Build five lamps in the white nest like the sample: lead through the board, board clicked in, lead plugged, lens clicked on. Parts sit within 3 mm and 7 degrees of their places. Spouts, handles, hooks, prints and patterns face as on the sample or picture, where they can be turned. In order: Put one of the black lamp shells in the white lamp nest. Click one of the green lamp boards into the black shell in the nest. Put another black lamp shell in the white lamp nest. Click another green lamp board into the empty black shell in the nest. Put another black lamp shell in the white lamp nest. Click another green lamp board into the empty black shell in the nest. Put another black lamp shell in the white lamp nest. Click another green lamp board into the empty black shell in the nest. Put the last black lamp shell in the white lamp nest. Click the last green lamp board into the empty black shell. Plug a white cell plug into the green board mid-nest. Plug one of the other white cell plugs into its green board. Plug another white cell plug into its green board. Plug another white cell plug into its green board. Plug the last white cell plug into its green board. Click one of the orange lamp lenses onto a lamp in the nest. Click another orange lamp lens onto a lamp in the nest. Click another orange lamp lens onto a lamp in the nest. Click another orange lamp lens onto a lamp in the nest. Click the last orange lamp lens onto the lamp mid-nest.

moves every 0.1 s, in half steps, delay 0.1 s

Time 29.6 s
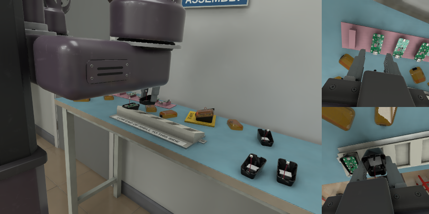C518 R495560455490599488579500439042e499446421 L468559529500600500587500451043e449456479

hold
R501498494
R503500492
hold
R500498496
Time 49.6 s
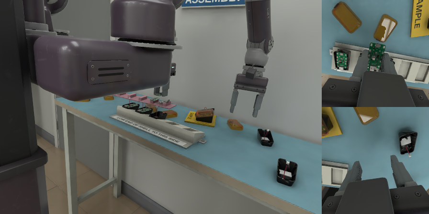C518 R582557422495600496596503473064e550446396 L507556457500600501580500440031e476438439

R572502483505490494500 L515500451
R551500489505492494500 L510500467498502500500
R533500493502494496500 L506498477
R517498496 L501498488
L498498496
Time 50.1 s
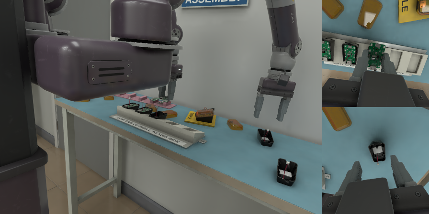C518 R599558419499600500598501483064e557452391 L511556445500600500579500439031e479438432

R498498498500500498500
hold
hold
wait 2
R496498502
R494496501 L496500502
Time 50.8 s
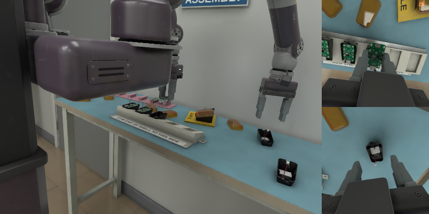C518 R600558418500600500599500483064e558452391 L511556445500600500579500439031e479438432

hold
hold
R498498500 L496498500
hold
L492500495
L487506487
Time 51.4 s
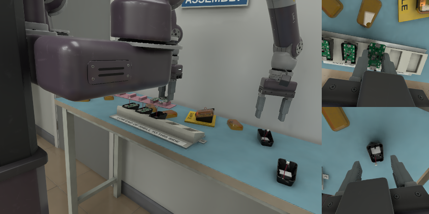C518 R600558419500600500599500483064e558452391 L511556445500600500579500439031e479438432

L478514476
L470522465
L471520467
L478514476500502500500
L487506487
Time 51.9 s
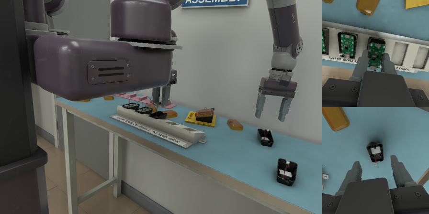C518 R600557418500600500599500483064e558452391 L505560437500600500579500438031e479439429

hold
hold
hold
L498506500
L498512500
L496510500
